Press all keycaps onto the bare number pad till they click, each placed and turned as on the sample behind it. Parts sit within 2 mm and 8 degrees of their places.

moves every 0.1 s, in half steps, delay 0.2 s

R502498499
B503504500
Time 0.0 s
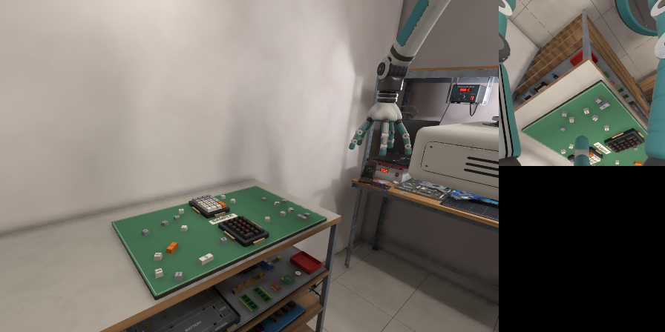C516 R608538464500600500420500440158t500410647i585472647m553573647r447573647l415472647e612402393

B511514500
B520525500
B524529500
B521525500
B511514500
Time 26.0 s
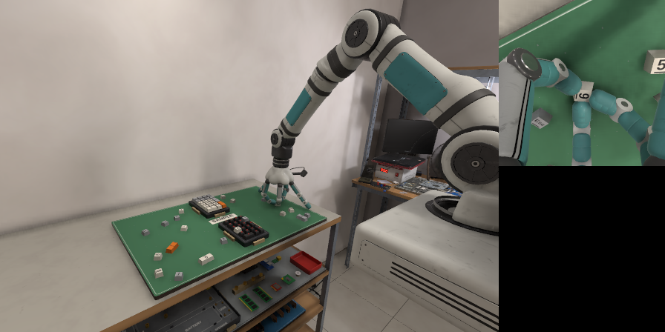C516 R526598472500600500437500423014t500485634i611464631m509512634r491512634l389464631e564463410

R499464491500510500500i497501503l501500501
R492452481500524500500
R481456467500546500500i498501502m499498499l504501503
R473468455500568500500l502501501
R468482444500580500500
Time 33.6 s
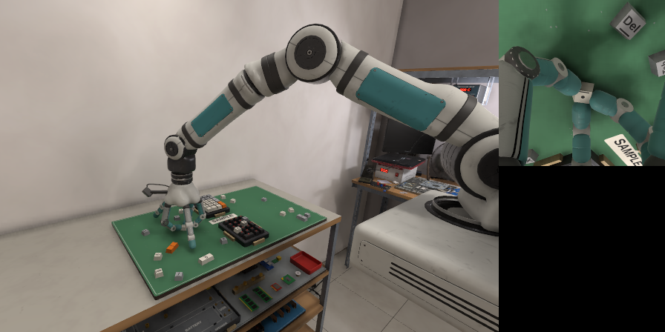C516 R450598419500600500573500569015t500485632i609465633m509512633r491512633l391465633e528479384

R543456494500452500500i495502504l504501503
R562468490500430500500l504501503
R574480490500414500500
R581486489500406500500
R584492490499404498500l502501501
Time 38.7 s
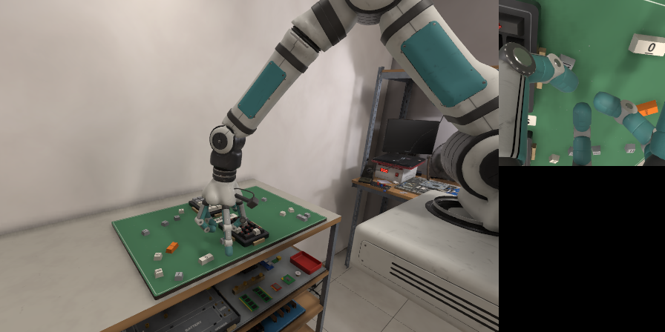C516 R476588401493600501400493500022t500481633i613464629m511515632r489515633l387463629e548452374

R403504453499494496500
R410506456499494496500
R421508461499494496500
R443506472
R467502484500498500500
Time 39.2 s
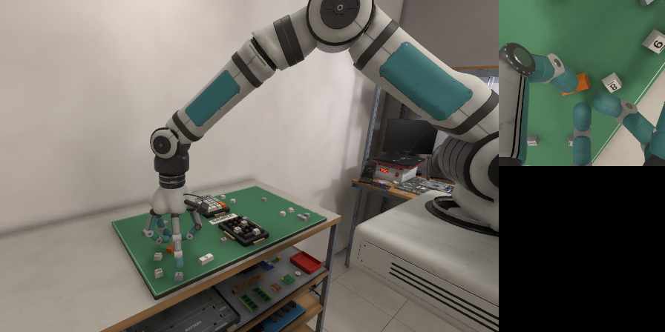C516 R449590388499600501400499494022t500481633i613464629m511515632r489515633l387463629e532465369

R485498493
hold
hold
hold
hold
R503512498
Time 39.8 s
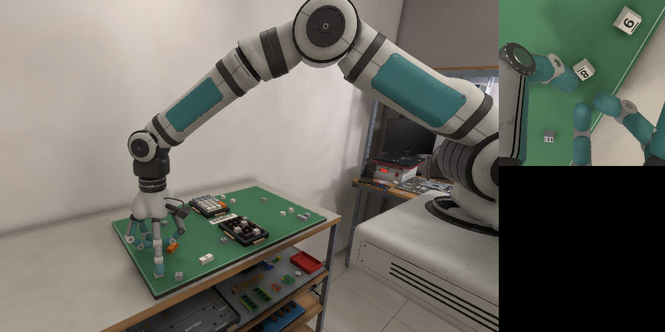C516 R442591385500600501400500493022t500481633i613464629m511515632r489515633l387463629e526472368

R504526495
R504532495
R503528498
R502518499
R502510499t500502500m499499500r501498499
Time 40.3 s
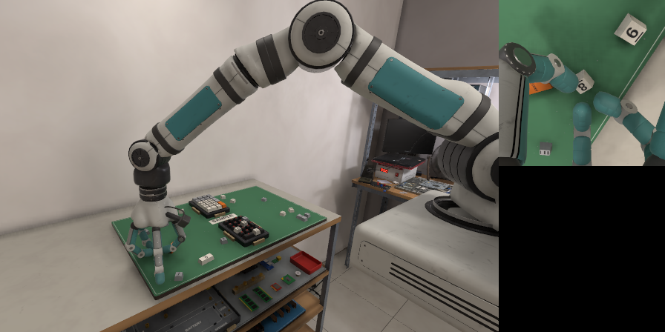C516 R443596384500600500400500493022t500481633i613464629m511515632r489515633l387463629e525474368

Rt500505500m497496500r503495499
hold
Rt500505500m497496500r503496500
Rt500501500m499498500r500500501
Rt500502498i498500502m499499498r501499498l501500501
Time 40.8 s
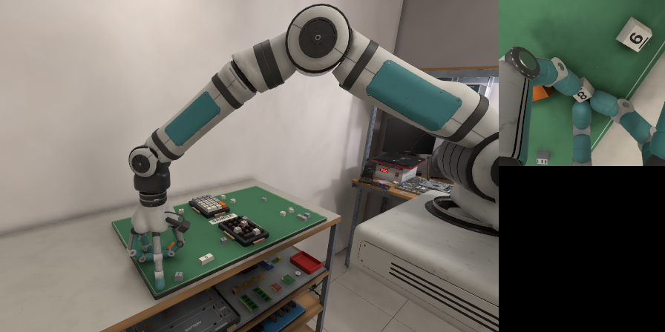C516 R442599384500600501400500493015t500485633i613464629m509513633r491512632l387463629e524476368

R503498500500498500500i496501504l503501503
R503492500i495502505l504501504
R506480501498502501500i494502505l504502504
R516462508498508501500i496501503r501498499l503501503
R531450520500516500500
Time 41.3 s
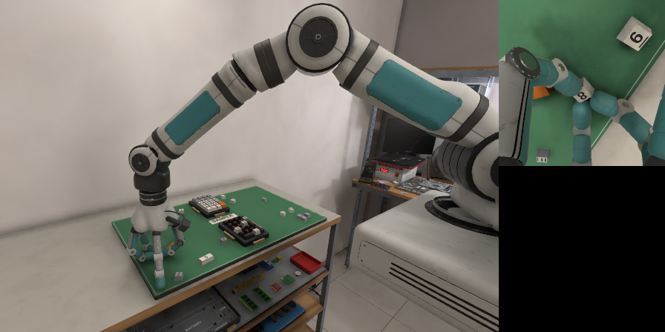C516 R442598384500600500400500492015t500485632i610464632m509513632r491512632l390464631e524476368

R555452539500530500500i497501502
R579464557500542500500i496501503l501500501
R597478568500552500500
R605488572500558500500
R608498576500560500500
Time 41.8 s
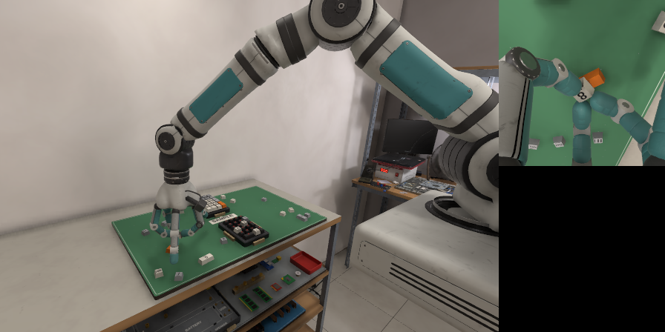C516 R456587395499600500402499519015t500485632i603466637m509513632r491512633l393465634e533464371

R608502576500558497500
R601506570500554497500
R588508562500548500500
R564506545500536500500
R541504527502522499500
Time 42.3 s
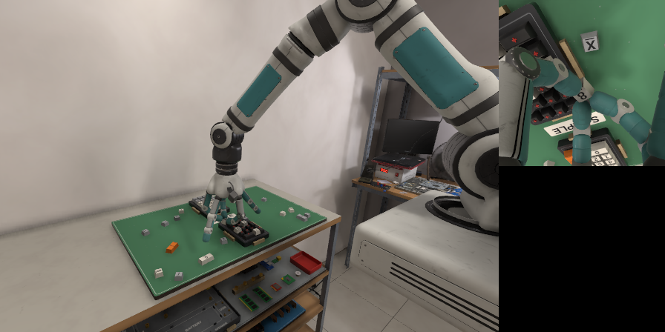C516 R484588414500600500426500567015t500485632i602467638m509513632r491512633l393465635e547454379

R520502511502510499500
hold
hold
R503508500
R503518500m499499500
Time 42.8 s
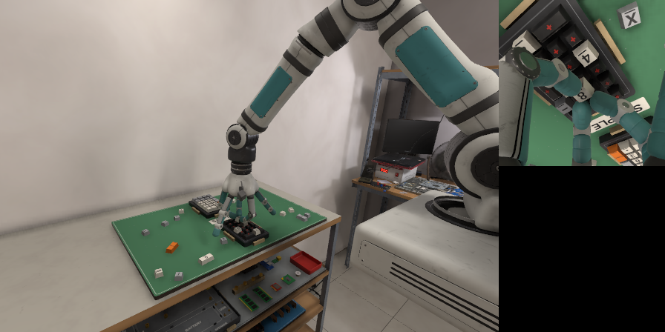C516 R491589420500600500436500577015t500485632i602467638m509513632r491512633l393465635e551452382

R503518500t500501500r500499500
R502510499t500499500m500501500r500501500
R502506499m501501500r499501500
Rt500498500
R503500500m501501500r499501500
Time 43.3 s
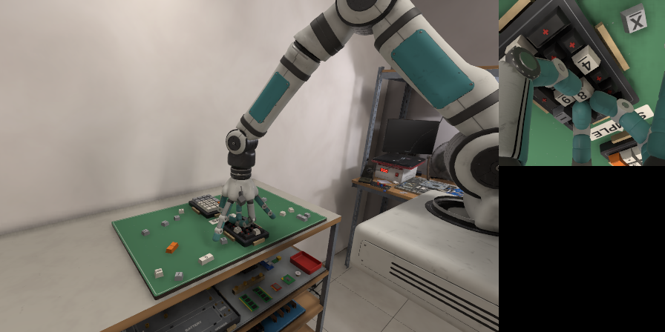C516 R491593420500600500436500577015t500485633i602467638m509513632r491513633l393465635e550454384

R503498500t500497500i503499498m502502500r498502500l499500499
R501490502501500502500i506498495m501501500l496499497
R498484504505500504500i506498495m501501500
R493486510511500509500t500499500i506498495
R487492516516500513500i505499496l496499497
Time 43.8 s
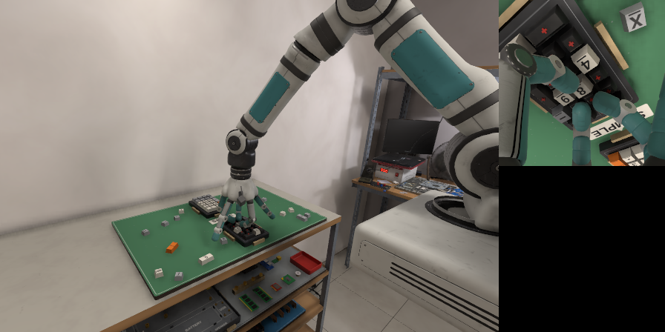C516 R491592420499600501436499577021t500482633i605466636m511515632r489515633l393465635e550454384

R492500513511500509500i504499496l496499496
R498508504i503499497
R501512502501500502500
R503514500l498499498
hold
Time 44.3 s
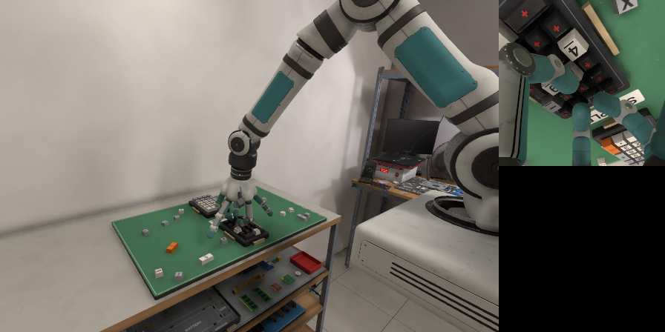C516 R489592423493599509437488576021t500482631i611464630m511515632r489515633l389464630e551453382

Rt500497504
hold
Rt500496505
R501504502t500496506
R501492502t500495506
R502482503t500495507
R508482511500504500500
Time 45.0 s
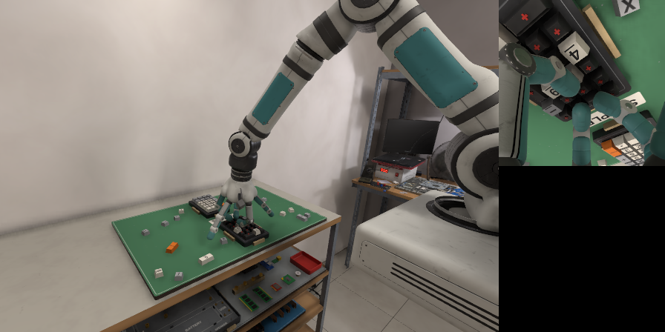C516 R489593423493599509437488576021t500483630i612463629m511515632r489515633l387463629e550453383

R516486526500508500500t500499500
R526490550497512500500t500502497
R535490573496518498500t500503496
R542490590495522496500
R547490597495524496500
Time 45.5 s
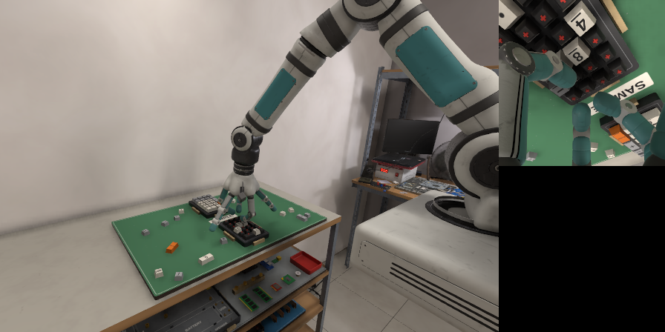C516 R491590427493599509440488579024t500478636i612463629m511515632r489515633l387463629e553452384

R549492600496526498500
R549496600496526498500
R547500601495526496500
R546506600495524496500
R543508592496522498500
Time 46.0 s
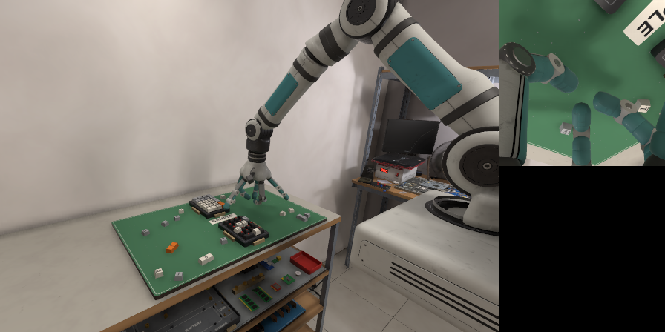C516 R502588453497600505458494591022t500481633i612463629m511515632r489515633l387463629e557457397

R541508582497520500500
R532504558497516500500
R520502535499510498500
R509500516
hold
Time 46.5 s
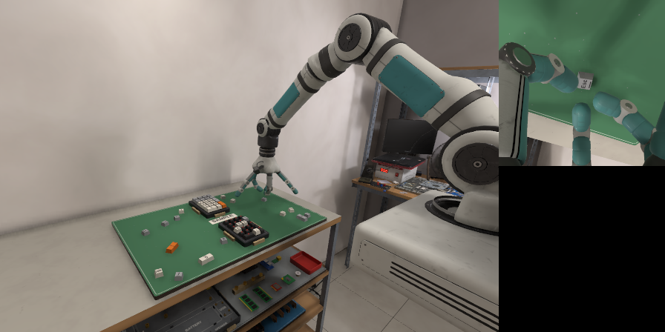C516 R514590478500600500479500598022t500481633i612463629m511515632r489515633l387463629e560466410

R502498499501500502500
hold
R502498499
R502500499
R499512498
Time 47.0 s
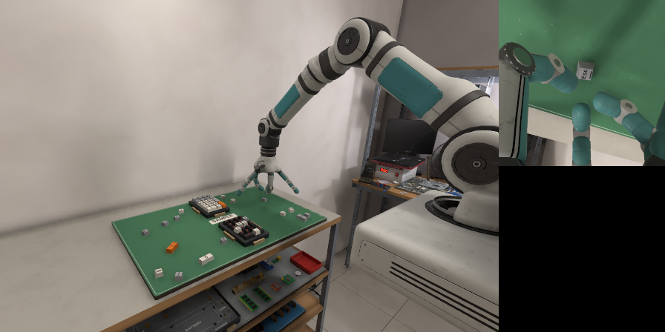C516 R515590480500600500481500598022t500481633i612463629m511515632r489515633l387463629e560467412

R498526497500502500500
R498530497
R499528498
R500520500
R502512499t500502500m499499500r501499500
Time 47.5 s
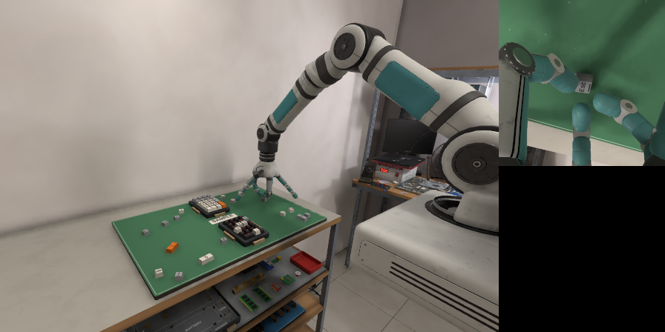C516 R514596480500600500482500598022t500481633i612463629m511515632r489515633l387463629e559470413

Rt500505500m497496500r503496500
hold
R503498500t500505500m497496500r503496500
Rt500505500m497496500r503496500
Rt500501499m499499499r501499499l501500501
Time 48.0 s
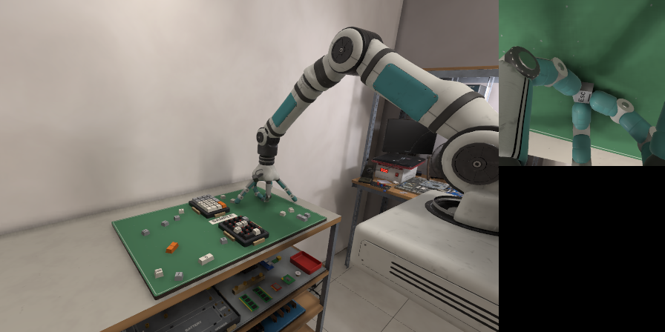C516 R514598480500600500482500598015t500485633i612463629m509512633r491512633l387463629e558472414

Rt500502497i497501503m499498497r502498497l505502504
R502494499i496502504l506502505
R502482499500498500500t500502498i495502505l506502505
R499462491500490500500i494502505m498499499l504501504
R494452482500476500500i495502504r501499499l504501503
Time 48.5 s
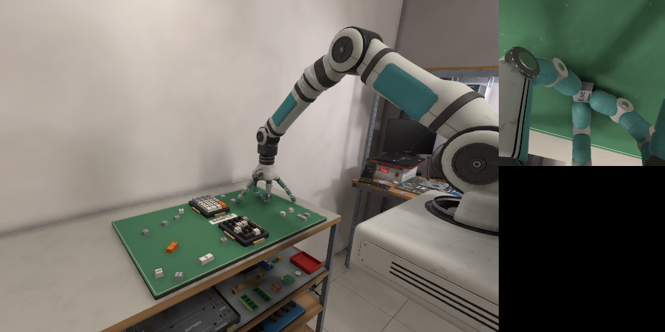C516 R514598480500600500482500598014t500485633i610464631m509512633r491512633l391464632e558471414

R484456467500454500500i497501502l505502504
R475470454500434500500i497501502l502501501
R468482444500418500500i497501502l502501502
R466488441500412500500
R466492438499410498500
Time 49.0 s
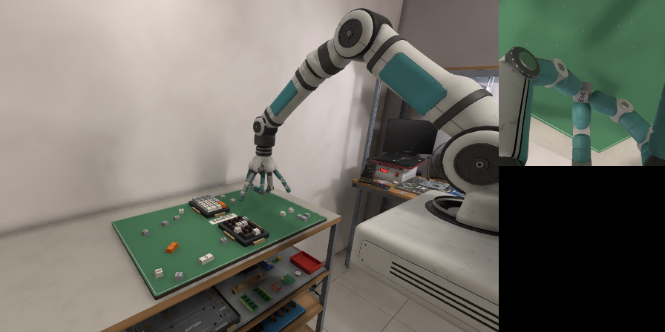C516 R509588472500600501444499583014t500485632i604467637m509512633r491512633l397466637e559464408

R468494437499408498500l500500499
R466494438498408501500
R466496438498408501500
R468498437500408500500l501500500
R466498438500408500500
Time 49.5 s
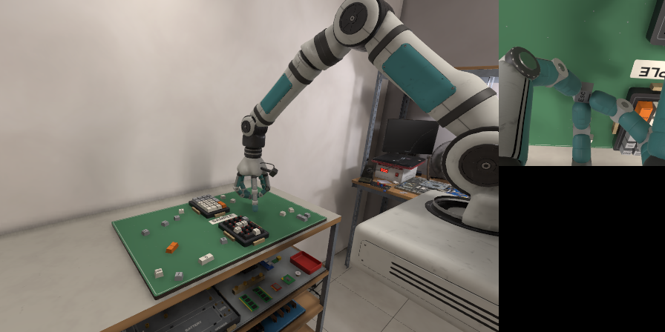C516 R499587455500600500401500511014t500485632i602467638m509512633r491512633l398467637e555460399

R466500438500408500500
R466504438500408500500
R468504437498410501500
R467504440498410501500
R470504443500416500500
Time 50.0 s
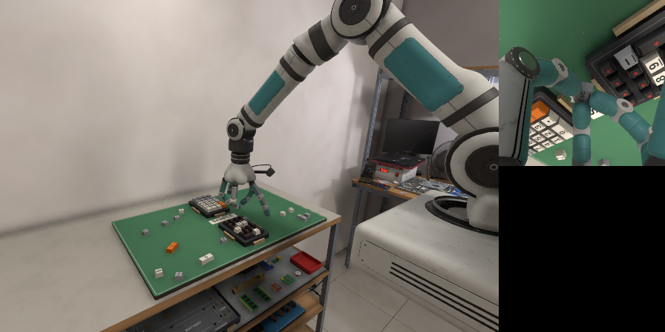C516 R489587438500600501428501430014t500485632i602467638m509512633r491512633l399467637e551458391

R474506450500426500500
R482504464498446501500
R489500478498466501500
R497498490500484500500
hold
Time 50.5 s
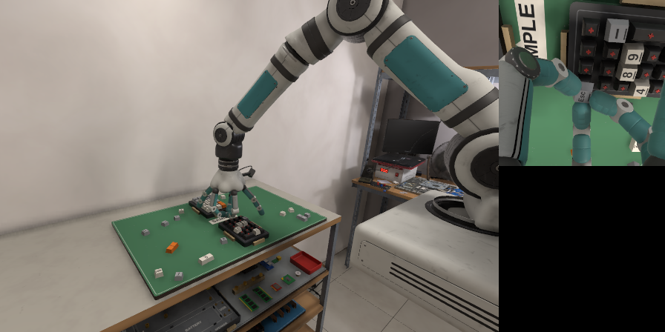C516 R482589425500600500486500401014t500485632i602467638m509512633r491512633l399467637e546458386

hold
hold
R503510500
R502522499
R502520499t500501500m500499500r500499500
R502512499t500499500m500501500r500501500
